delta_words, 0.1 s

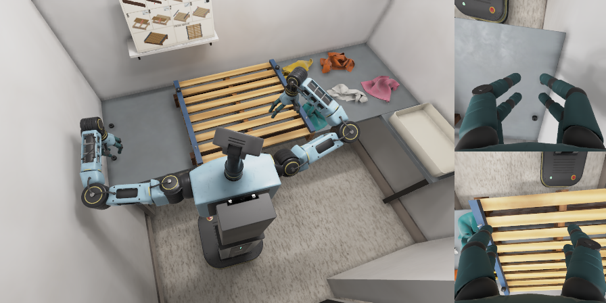R 300 929 729, 0 100 0, -97 0 -24, 112, tips 19 -66 131, 19 66 131, -19 66 131, -19 -66 131. L -549 1044 559, 0 100 0, -91 0 -41, 28, tips 18 22 131, 19 -22 131, -19 -22 131, -19 22 132. Base. Camera 1245, 2 88 47, 100 -2 0

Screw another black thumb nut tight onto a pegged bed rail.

R right 1 down 1 away 1 tipaway 0i500500500 L right 1 away 1 tipaway 0i500500500m500500500r500500500 B496502512
